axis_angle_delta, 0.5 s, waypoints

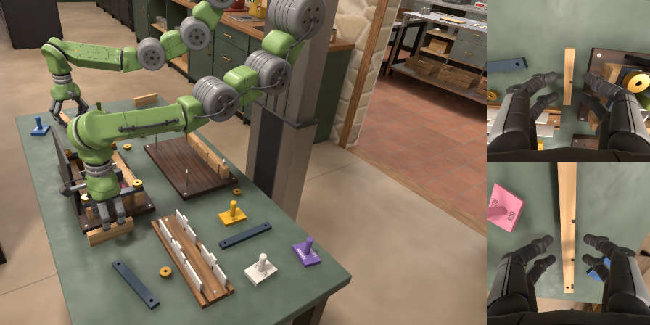R 590 -387 64, -1 0 -100, 98 19 -1, 46, tips 18 -31 146, 18 31 146, -18 31 147, -18 -31 146. L 629 205 68, -1 0 -100, 7 -100 0, 38, tips 18 30 147, 18 -25 146, -18 -25 146, -18 25 146. Base. Camera 756 907 697, -51 -66 -55, -82 56 9

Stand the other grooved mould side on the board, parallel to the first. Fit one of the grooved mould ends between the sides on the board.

right position: 0.0 0.0 -0.3; rotation: -0.05 -0.05 -1.00 1.0; gripper: 4.6; thumb: 0.0 0.0 0.0; index: 0.0 0.0 0.0; middle: 0.0 0.0 0.0; ring: 0.0 0.0 0.0
left position: 0.0 0.0 -0.3; rotation: -0.19 -0.98 0.00 0.3; gripper: 3.6; thumb: 0.0 -0.4 0.1; index: 0.0 -0.1 0.1; middle: 0.0 -0.1 0.1; ring: 0.0 0.1 0.1
base: 0.0 0.0 0.0
